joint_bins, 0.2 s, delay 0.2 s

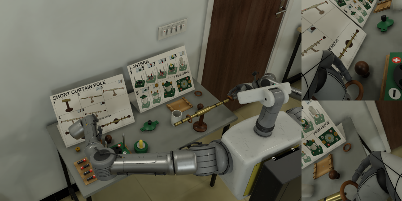R joints 12 69 -18 113 93 -48 69, 568 -321 129, -9 90 -42, 84 -16 -52, 27, tips 15 20 122, 17 78 124, 7 48 69, -11 47 61. L joints 46 70 -55 74 113 -50 -41, 664 479 46, -8 -9 -99, -75 66 0, 28, tips 14 -19 123, 17 -77 123, 7 -48 68, -11 -46 60. Torso joints 717. Base. Camera -489 763 1441, 65 -34 -68, -45 -89 1

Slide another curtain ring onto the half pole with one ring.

129 126 125 133 120 130 136 28 128 128 128 128 128 128 128 128 128 128 128 128 131 139 126 148 125 131 157 30 128 128 128 128 128 128 128 128 128 128 128 128 128 128 128 128
